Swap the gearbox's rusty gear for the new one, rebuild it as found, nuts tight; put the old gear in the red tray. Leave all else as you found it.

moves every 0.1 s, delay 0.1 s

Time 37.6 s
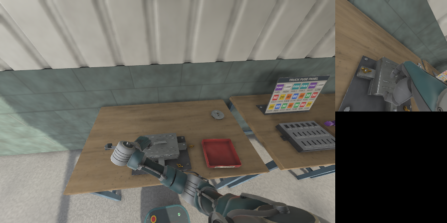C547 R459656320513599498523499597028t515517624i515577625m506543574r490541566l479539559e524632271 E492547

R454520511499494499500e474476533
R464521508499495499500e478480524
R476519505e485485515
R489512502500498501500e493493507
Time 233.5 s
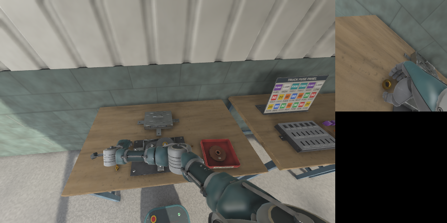C547 R428679328500600504492496600048t515515624i521578625m504578625r488579622l473581610e512614292 E492547

hold
R501507500t500505500i500495500m500495500r500495500l500497500
R501514501
R501512500t500505500i500495500m500495500r500495500l500497500
R500506499t500504500i500495500m500495500r500495500l500497500
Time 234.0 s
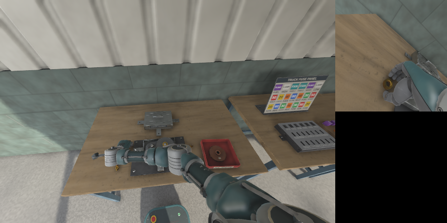C547 R428683328500600504492496600040t515519624i521574625m504574625r488575622l473579610e512615290 E492547

Ri500496500m500495500r500495500l500497500
Ri500495500m500495500r500495500l500497500
Rt500503500i500495500m500495500r500495500l500497500
Ri500495500m500495500r500495500l500497500
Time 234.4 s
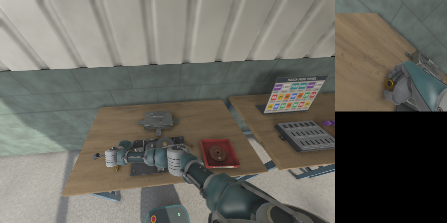C547 R428683328500600503492497600033t515521624i521569625m504568625r488569622l473575610e511615291 E492547

Rt500504500i500495500m500495500r500495500l500496500
Ri500495500m500495500r500495500l500496500
Rt501505500i500495500m500495500r500495500l500496500
Rt501502500i500499500m500499500r500495500l500494500
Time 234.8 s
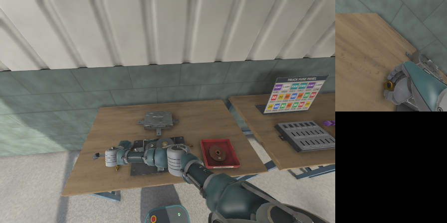C547 R428683328500600503492497600027t514521624i521563626m504563626r488563622l473571610e511615291 E492547

R501500499t501510499i499497499m500499499l500490500
R501497499t502519496i499493497m500497498
R500494499t502523494i499490496m500495497
R501489499t501520494i500488496m501494497
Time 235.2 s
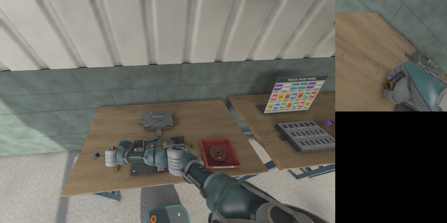C547 R428682328500600503492497600024t515524624i521564625m504563626r488559622l472561610e512615290 E492547

R509476500t501520495i500486496m501491497r500497500l500498500e514494512
R518463500e525492519
R530460501e536493520
R540464501e544495517
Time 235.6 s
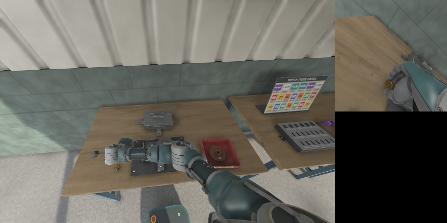C547 R434671328500600504492496600024t515524624i522563625m504563626r488556622l472559610e522613297 E492547

R547470501e549495514
R550476501e551494510
R552481501e552494506
R552486501e552493503
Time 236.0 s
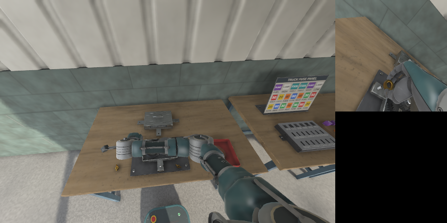C547 R456658329500600504492496600024t514524624i522562625m504562626r488556622l472558610e543611301 E492547

R548494501e548494499
R540501501t502522494e540495496
R523505500
R507505499
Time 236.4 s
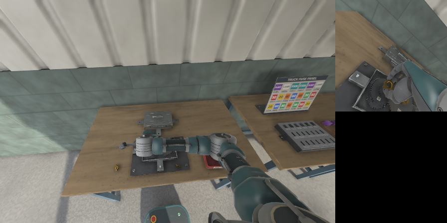C547 R473658330500600504492496600024t514524624i522562625m504562626r488556622l472558610e559609300 E492547

R499505499
R498506499
hold
hold
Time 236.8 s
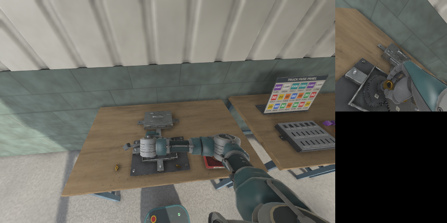C547 R473660330500600503492497600024t514524624i522562625m504562626r488556622l472558610e559610299 E492547

hold
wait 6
R498500499
hold
hold
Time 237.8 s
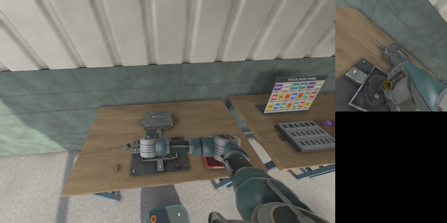C547 R473660330500600504492496600024t514524624i522562625m504562626r488556622l472558610e559610299 E492547

hold
R499501500
R499503501
R499506501
R499509499
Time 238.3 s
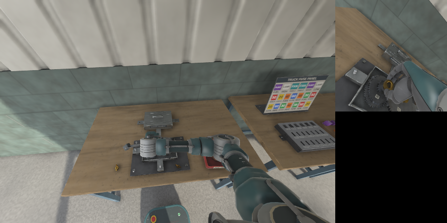C547 R473661331500600504492496600024t514524624i522562625m504562626r488556622l472558610e559610299 E492547

R499509498
R499508499
R499504499
hold
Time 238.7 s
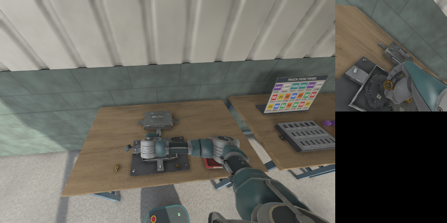C547 R473665331500600504492496600023t514524624i522562625m504563626r488556622l472558610e558611298 E492547

hold
R499501499t503516496i499491497m500494498
Rt501506499i499497499m500498499
Rt500499500i500501500m500501500r500501500l500501500
Rt500499500i500501500m500501500r500502500l500502500
Rt500498500i500502500m500502500r500503500l500503500
Rt500498500i500502500m500502500r500503500l500503500
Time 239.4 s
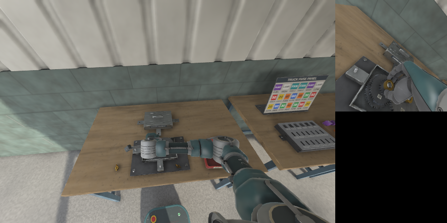C547 R473665331500600503492497600028t514522624i522565626m504565626r488557622l472560610e558611298 E492547

R499497499t500496500i500506500m500506500r500506500l500506500
R500493501t501498500r500510500l500508500
R501484510500499500500t501502500i499504500r500510500l501509500
R502477522500498500500t501504500r500508500l500507500e504484512
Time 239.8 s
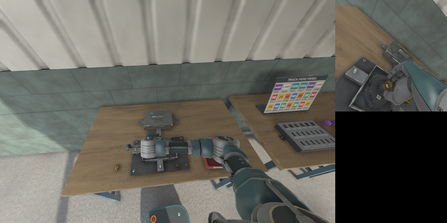C547 R473662332500600503491497600036t514520624i522570626m504570626r488567622l472569610e559610299 E492547

R503480535500498500500e504481514
R504489543500497500500m500500499e503483512
R504495546500497500500e501485510
R504497547501497500500e499486510
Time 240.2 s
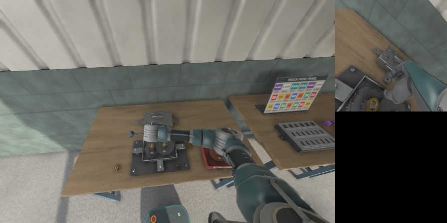C547 R475656350500600503487497599033t515523624i521571626m504570625r488571622l472573610e560603304 E492547

R504499547501496500500
R505500547501496500500
R505502547501497500500
R505504546500497500500
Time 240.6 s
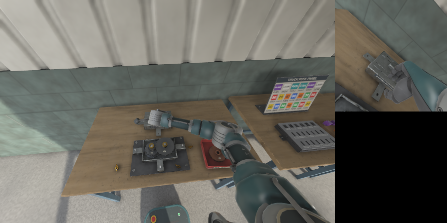C547 R477657371500600504482497598033t515523624i521571626m504570625r488571622l472573610e557598308 E492547

R505505546500497500500e482490509
R504507544501497501500e479491509
R503509534501497500500
R502510522501498500500
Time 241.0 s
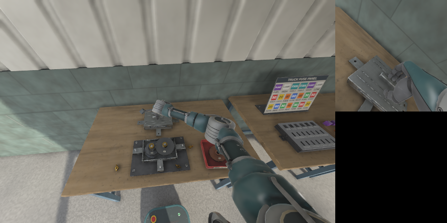C547 R479660389500600503477497597033t515523624i521571626m504570625r488571622l472573610e549595311 E492547

R501506510
hold
hold
hold
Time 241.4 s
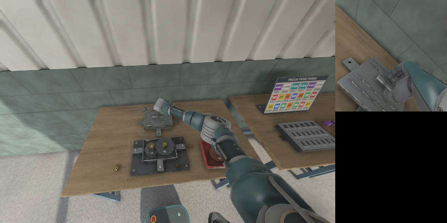C547 R479661392499600504477496597033t515523624i521571626m504570625r488571622l472573610e547595311 E492547

hold
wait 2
R499511498t500505500i500494500m500496500r500495500l500496500
R498521497
R498519498t500505500i500494500m500496500r500495500l500495500
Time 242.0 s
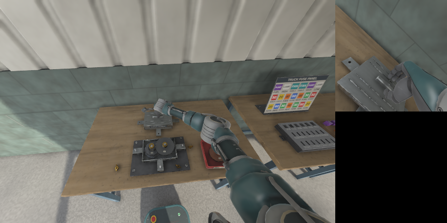C547 R479665392499600504477496597028t515525624i521568626m504568625r488569622l472571610e545597310 E492547

R499510499t500504500i500494500m500496500r500495500l500494500
R500504498t500504500i500499499m500496500r500495500l500494500
Rt500504500i500500499m500496500r500494500l500494499
Rt500504500m500496500r500494500l500493499
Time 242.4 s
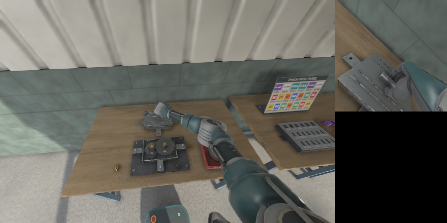C547 R479669392499600504477496597019t515530624i521565626m504563625r488562622l472564610e544598310 E492547

Rt500504500m500495500r500494500l501494500
Rt500504500i500500501m500501500r500499500l501495500
Rt500504500i500501500m500501500r500500499l500495500
Rt500504500l500496500
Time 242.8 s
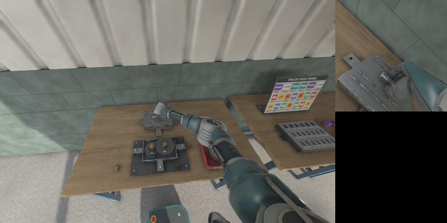C547 R479669392499600504477496597014t515535624i521566626m504562626r488559622l473557609e544598310 E492547

Rt500504500l501500500
Rt500501500i500499500m500499500l501502500
Rt501516494i500491498m501495498r500498499l500505499
Rt504531484i499482494m501490496r500496498
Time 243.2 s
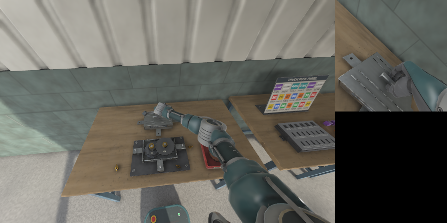C547 R479669392499600504476496597011t515538624i521565625m504563626r488560622l473558609e544598310 E492547

Rt506541475i499476491m501487494r501493498l500503500
Rt505536479i499479492r501494498l500499500
Rt505537478i499478491m500487494
Rt505538476i499477490r500493497
Rl500499500
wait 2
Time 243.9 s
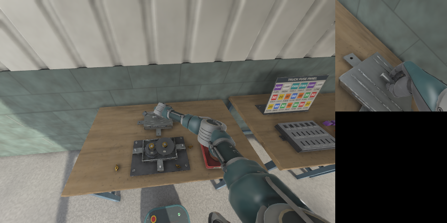C547 R479669392499600504477496597007t517541623i523564625m503562625r488560622l472559609e544598310 E492547

R499498499
hold
hold
Ri499477491r501500501l500501500
hold
hold
Rr501497499
Rr501496498
Rr500495497
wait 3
R499496499
R499493499
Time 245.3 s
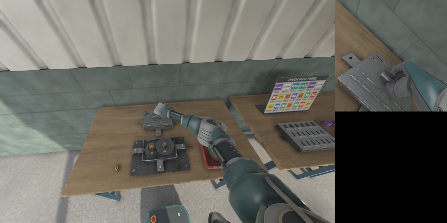C547 R479669391499600504477496597007t517541623i523564625m503562625r488560621l472559609e544598310 E492547

R499490499
R499483498
R501469494
R502455488e521484506
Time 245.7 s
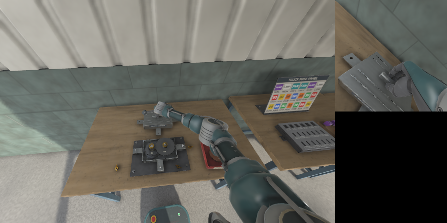C547 R479663390500600504477496597007t517541623i523564625m503562625r488559621l472559609e547596310 E492547

R504451477e529484504
R506456466500499500500e532488500
R508466456e533493496
R508472452e532495493
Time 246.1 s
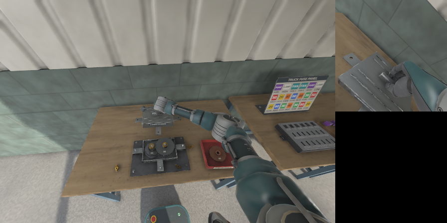C547 R482646378499600504476495597007t517541623i524564625m503562625r488559621l472559609e562592309 E492547

R509480448499499500500e529498491
R509486447499498500500e527500489
R510492446e525503487
R510497445e522504487
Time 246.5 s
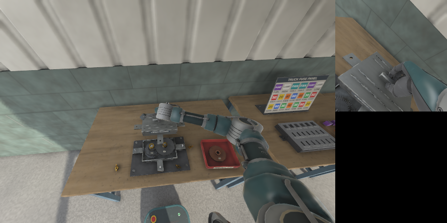C547 R486641356499600504474496597007t517541623i524564625m503562625r488559621l472559609e574592305 E492547

R510503446499499499500r500499501e520506486
R509509450e517508485
R506515464500499500500r500498501e511509487
R502518479r500496499e506508491
